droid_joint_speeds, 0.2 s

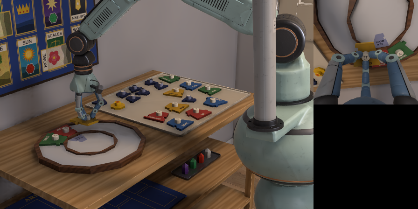R joints -21 54 76 -3 46 -26, 560 223 77, 0 0 -100, 66 75 0, 16, tips 0 -17 145, 14 8 145, -14 8 145. Torso joints 310. Base. Camera -551 1220 707, 58 -72 -37, -78 -63 -1

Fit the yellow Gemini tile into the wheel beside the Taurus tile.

[-0.34, 0.22, -0.47, -0.06, 0.27, -1.29, 0.99, 0.000, 0.000, 0.000, -0.004, -0.005, -0.003, 0.000, 0.000, 0.000, 0.000, 0.000, 0.000, 0.00]
